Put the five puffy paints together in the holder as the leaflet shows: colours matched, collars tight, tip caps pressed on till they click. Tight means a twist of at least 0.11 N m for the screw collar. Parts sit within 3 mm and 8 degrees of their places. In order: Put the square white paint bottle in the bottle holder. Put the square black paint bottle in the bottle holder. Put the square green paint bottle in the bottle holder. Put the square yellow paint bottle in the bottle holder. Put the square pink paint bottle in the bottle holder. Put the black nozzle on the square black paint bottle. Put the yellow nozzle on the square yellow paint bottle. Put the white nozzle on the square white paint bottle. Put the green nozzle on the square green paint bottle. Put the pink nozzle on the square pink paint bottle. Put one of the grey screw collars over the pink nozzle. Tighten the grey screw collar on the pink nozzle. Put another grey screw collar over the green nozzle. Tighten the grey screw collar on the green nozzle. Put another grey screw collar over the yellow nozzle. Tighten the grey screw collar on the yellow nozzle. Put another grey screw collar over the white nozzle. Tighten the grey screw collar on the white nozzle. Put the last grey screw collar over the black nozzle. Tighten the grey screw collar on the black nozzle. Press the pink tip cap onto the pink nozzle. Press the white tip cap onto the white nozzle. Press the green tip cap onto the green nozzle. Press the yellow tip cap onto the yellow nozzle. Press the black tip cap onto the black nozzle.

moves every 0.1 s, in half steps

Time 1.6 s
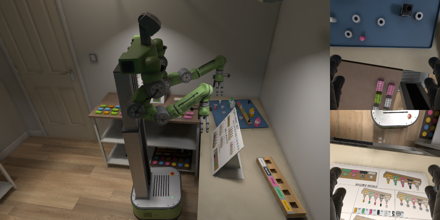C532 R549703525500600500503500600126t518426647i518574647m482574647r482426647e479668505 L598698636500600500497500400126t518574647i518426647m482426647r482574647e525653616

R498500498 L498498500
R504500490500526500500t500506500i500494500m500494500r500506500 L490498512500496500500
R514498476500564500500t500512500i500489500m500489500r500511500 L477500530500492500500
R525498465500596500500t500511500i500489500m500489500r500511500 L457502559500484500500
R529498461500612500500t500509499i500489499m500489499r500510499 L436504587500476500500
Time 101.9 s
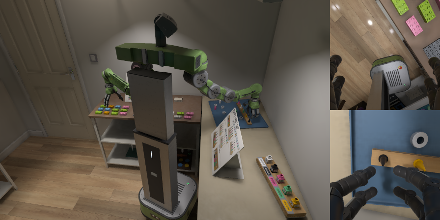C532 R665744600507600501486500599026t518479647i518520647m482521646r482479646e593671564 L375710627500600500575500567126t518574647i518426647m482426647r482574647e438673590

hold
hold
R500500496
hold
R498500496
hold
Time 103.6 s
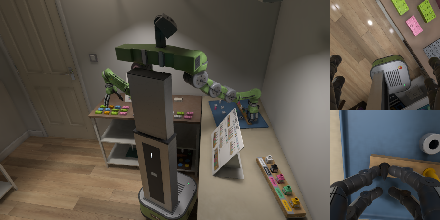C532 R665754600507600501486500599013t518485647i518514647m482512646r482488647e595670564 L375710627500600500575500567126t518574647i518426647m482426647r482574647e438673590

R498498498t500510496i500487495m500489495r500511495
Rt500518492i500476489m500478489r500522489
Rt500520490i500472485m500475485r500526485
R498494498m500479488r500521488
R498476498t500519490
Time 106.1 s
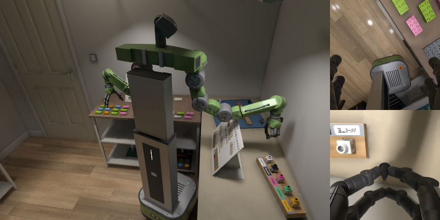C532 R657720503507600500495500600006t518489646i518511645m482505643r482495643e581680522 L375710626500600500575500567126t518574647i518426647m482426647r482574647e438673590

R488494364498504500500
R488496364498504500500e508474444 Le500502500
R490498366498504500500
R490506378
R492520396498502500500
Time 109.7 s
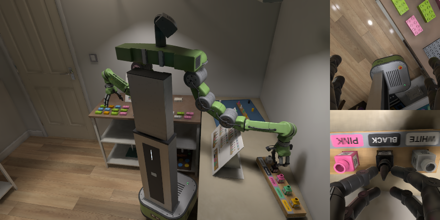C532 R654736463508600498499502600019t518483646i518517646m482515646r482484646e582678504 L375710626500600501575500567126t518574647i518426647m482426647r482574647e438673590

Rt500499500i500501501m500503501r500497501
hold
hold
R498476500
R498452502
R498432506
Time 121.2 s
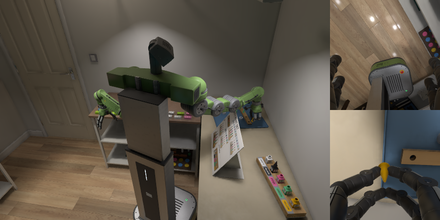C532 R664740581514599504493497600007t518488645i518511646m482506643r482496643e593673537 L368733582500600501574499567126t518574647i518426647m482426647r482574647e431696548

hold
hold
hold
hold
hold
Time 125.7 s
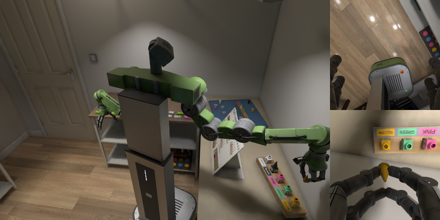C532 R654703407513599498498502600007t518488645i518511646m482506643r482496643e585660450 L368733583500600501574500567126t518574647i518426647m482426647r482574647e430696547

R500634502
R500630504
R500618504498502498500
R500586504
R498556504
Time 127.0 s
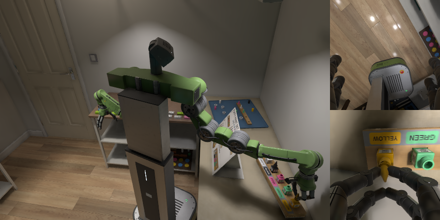C532 R654733407514599497499503600007t518488645i518511646m482506643r482496643e582681452 L368733583500600501574500567126t518574647i518426647m482426647r482574647e430696547

hold
R500498502
hold
hold
R498500500504500500500
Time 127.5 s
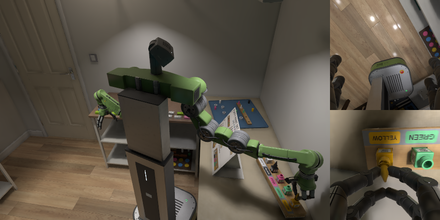C532 R654733407514599497499503600007t518488645i518511646m482506643r482496643e582681453 L368733583500600501574500567126t518574647i518426647m482426647r482574647e430696547

R500502496514500502500
R502504496516500502500
R502504498
R498510500
R498510502
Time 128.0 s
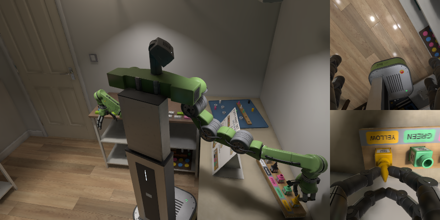C532 R655735407513599505499495600007t518488645i518511646m482506643r482496643e584677449 L368733583500600501574500567126t518574647i518426647m482426647r482574647e430696547

R498508502
R498504502
hold
hold
Rt500512495i500479490m500485493r500515493
R500498502t500504499i500494498m500496498r500505498
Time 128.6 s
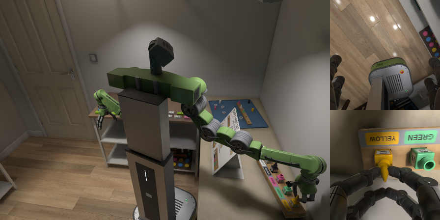C532 R654736407513599505499495600007t518488645i518511646m482506643r482495643e584678449 L368733583500600501574500567126t518574647i518426647m482426647r482574647e430696547

R500496502t500499500i500501500m500501500r500499500
Rt500499500i500501500m500501500
R498496500t500498500i500502500m500501500r500498500
Rt500498500i500502500m500502500r500498500
Rt500497500i500503500m500503500r500497500
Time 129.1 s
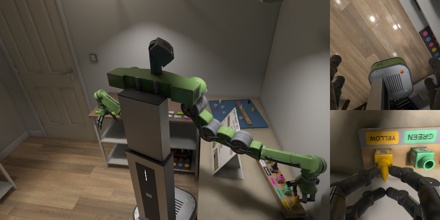C532 R655736407513599505499495600013t518485646i518514647m482508644r482493644e584678449 L368733583500600501574500567126t518574647i518426647m482426647r482574647e430696547

Ri500503499m500504500r500496500
Rt500499500i500503500m500506501r500493501
R498494502t500499500m500506502r500493502
R498476502m500505502r500494502
R498450500i500501500
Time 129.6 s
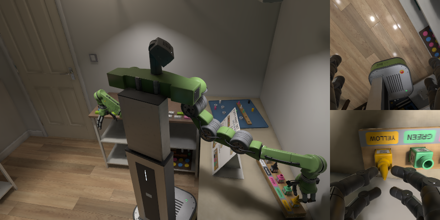C532 R654734407513599505499495600018t518483646i518517646m482515646r482485645e584678449 L368733583500600501574500567126t518574647i518426647m482426647r482574647e430696547

R500412500i500501500m500502501r500497501e508452496
R498384502
R498372502
R498380504m500501500
R502400520
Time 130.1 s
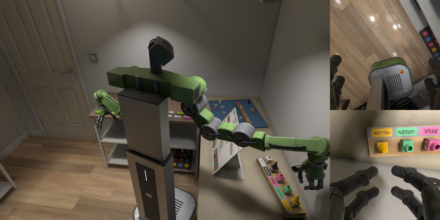C532 R654707407514599504499496600019t518483646i518518646m482517647r482482646e585663448 L368733583500600501574500567126t518574647i518426647m482426647r482574647e430696547

R506426544t500496500i500503500m500504500r500497500
R514454582
R519470614i500503500r500497500
R521486634502502502500e500504568 Le500502500
R521494638
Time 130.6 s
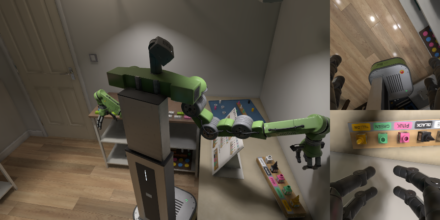C532 R658696425513599504499496600026t518479646i518521646m482521647r482479646e586660459 L368733583500600501574500567126t518574647i518426647m482426647r482574647e430696547

R521498640502504502500
R523500640
R523500638502504500500
R521500638
R521498636502502500500
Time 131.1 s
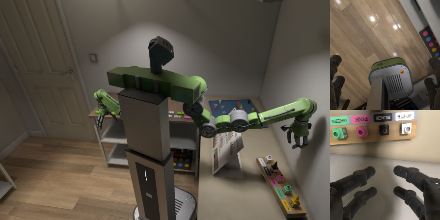C532 R665696464513599505503495600027t518479646i518521647m482521647r482479646e588664477 L368733583500600500574500567126t518574647i518426647m482426647r482574647e430696547

R521498638502504500500
R521498636
R521498636500502500500
R521498636500502500500e522492564 Le500502500
R521500636502504500500e524492566
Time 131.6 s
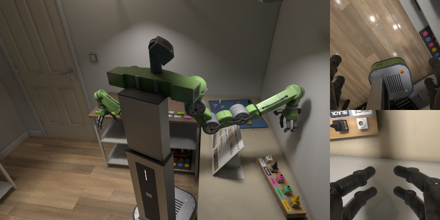C532 R672696499512599504506495600027t518479646i518521647m482521647r482479646e593664493 L368733583500600500574500567126t518574647i518426647m482426647r482574647e430696547

R519510634e520496564
R519524626502502498500e522508562 Le500498500
R515546600
R512564570
R506562538
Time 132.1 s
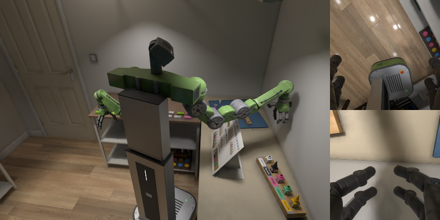C532 R677705528512599504507495600027t518479646i518521647m482521647r482479646e598666507 L368733583500600500574500567126t518574647i518426647m482426647r482574647e430696547

R500546514
R498524500
hold
hold
hold
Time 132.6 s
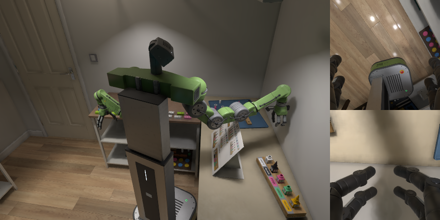C532 R677711530513599505507495600027t518479646i518521647m482521647r482479646e598671508 L368733583500600500574500567126t518574647i518426647m482426647r482574647e430696547

hold
hold
hold
R498498496
hold
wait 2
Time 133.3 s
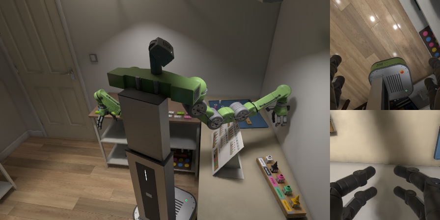C532 R678712529513599505507494600027t518479646i518521647m482521647r482479646e598671508 L368733583500600500574500567126t518574647i518426647m482426647r482574647e430696547

B502500502
B509501508
B520503516
B531506525
R500502510 B541508532
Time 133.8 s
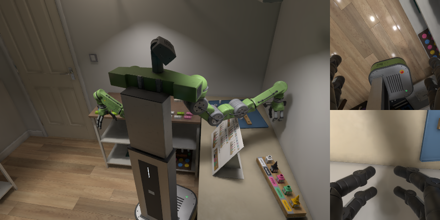C532 R678711543513599506503494600027t518479646i518521647m482521647r482479646e600671520 L367733584500600501571499570126t518574647i518426647m482426647r482574647e431696551

B549509539
B554510543
B557511547
B558511548
B557511547
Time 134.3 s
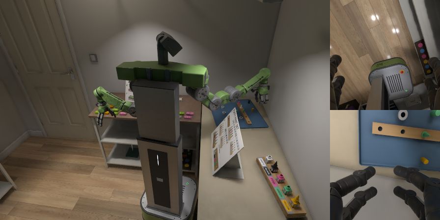C532 R677712608511599507486495599027t518479646i518521647m482521647r482479646e603671565 L363733595500600500558500581126t518574647i518426647m482426647r482574647e431696571

B554510544
B549509540
B543508535
B534506527
B523504519
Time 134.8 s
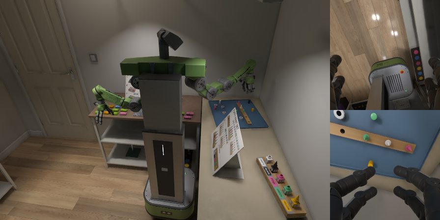C532 R668712654511599508474495596027t518479646i518521647m482521647r482479646e600671605 L358733602500600500548500588126t518574647i518426647m482426647r482574647e429696587

B512502510
hold
hold
hold
hold
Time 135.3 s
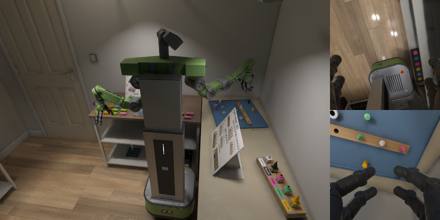C532 R667711656510599509473494596027t518479646i518521647m482521647r482479646e600671610 L358733601500600501547500589126t518574647i518426647m482426647r482574647e429696589

hold
hold
hold
hold
R498500495
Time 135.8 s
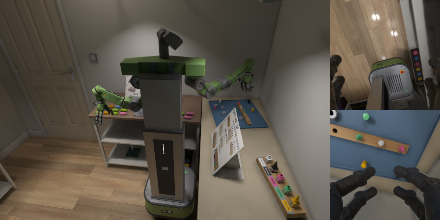C532 R667712657510599509473494596027t518479646i518521647m482521647r482479646e600671610 L358733602500600500547500589126t518574647i518426647m482426647r482574647e429696589

R498518495499508502500
R498544495499520504500
R497580490498548510500
R497606486496576516500
R497614484494586515500
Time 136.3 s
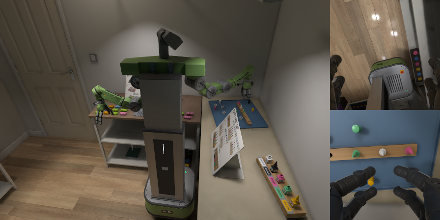C532 R667730655504600503513496599027t518479646i518521647m482521647r482479646e600677610 L358733602500600500547500589126t518574647i518426647m482426647r482574647e429696589

R497600486494576511500
R498576489495548507500
R496548492499522502500
R498520495
R497506497501502498500
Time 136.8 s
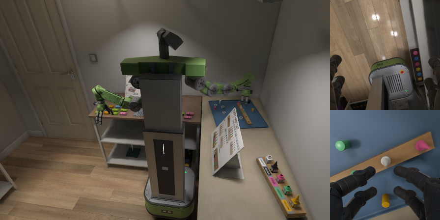C532 R666745653500600500542500591027t518479646i518521646m482521647r482479646e602681610 L358733602500600500547500589126t518574647i518426647m482426647r482574647e429696589

hold
hold
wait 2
R500508500t500501500m500499500
R499522502t500505499i500492498m500492498r500508498
R497536501t500501500i500498500m500498500r500502500
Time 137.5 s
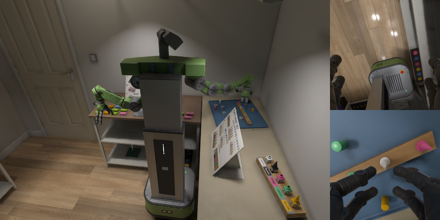C532 R666748653500600500542500591021t518481646i518518646m482518646r482482646e602681611 L358733602500600500547500589126t518574647i518426647m482426647r482574647e429696589

R498540499t500501500i500497499m500497499r500503499
R498534499t500507498i500490497m500489497r500510497
R499524497t500503501i500497501m500496501r500503501
R500510500t500503501
R499504497t500497501i500505502m500499502r500500502
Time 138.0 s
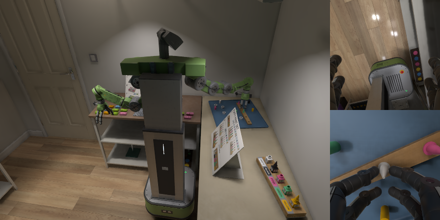C532 R666755653500600500542500591014t518485646i518514646m482513647r482486646e603681611 L358733602500600500547500589126t518574647i518426647m482426647r482574647e429696589

Rt500497500m500497500r500504500
Rt500505499i500493498m500493498r500506498
Rt500514495i500481492m500484492r500516492
Rt500504500i500496500m500500501r500501500
Rt500501500i500498499m500499500r500501500
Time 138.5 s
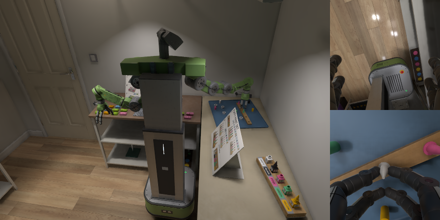C532 R666755653500600500542500591010t518487646i518512646m482507645r482492645e603681611 L358733602500600500547500589126t518574647i518426647m482426647r482574647e429696589

Rt500509497i500487495m500489495r500511496
Rt500517492i500476487m500477487r500522488
Rt500518491i500474486m500476486r500524487
Rt500519491i500474486m500475486r500524487
Rm500476486
hold
